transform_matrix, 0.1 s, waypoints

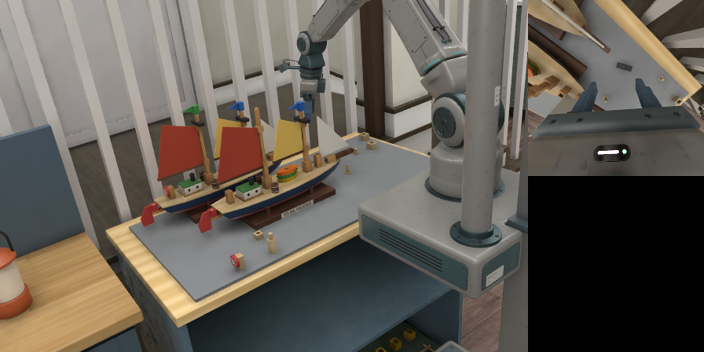R 643 -32 197, 13 5 -99, 69 -73 5, 64. Base. Camera -566 868 703, 78 -46 -42, -55 -82 -13
matrix: 0.716 0.686 0.131 0.643 0.685 -0.726 0.053 -0.032 0.131 0.052 -0.990 0.197; gripper: 0.064
base: 0.000 0.000 0.000

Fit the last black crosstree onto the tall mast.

matrix: 0.777 0.611 0.151 0.649 0.611 -0.790 0.055 -0.045 0.154 0.049 -0.987 0.172
